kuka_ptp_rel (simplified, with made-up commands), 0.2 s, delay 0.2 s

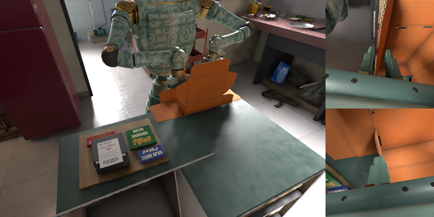R joints 71 32 -85 109 82 -103 110, 474 -109 897, 31 -1 -95, 1 100 0, 0. L joints 57 55 -83 136 68 -72 1, 333 113 893, 20 -43 -88, 95 -13 28, 22. Torso joints 348. Base. Camera 1114 -472 1412, -73 30 -61, 39 92 -2

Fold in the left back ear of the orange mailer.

R: PTP_REL {A1 0.00, A2 -0.03, A3 0.01, A4 -0.05, A5 0.00, A6 0.01, A7 -0.02}
R: GRIP(0.2)
L: PTP_REL {A1 1.20, A2 3.84, A3 1.20, A4 -6.36, A5 7.07, A6 9.26, A7 -11.36}
L: GRIP(24.7)
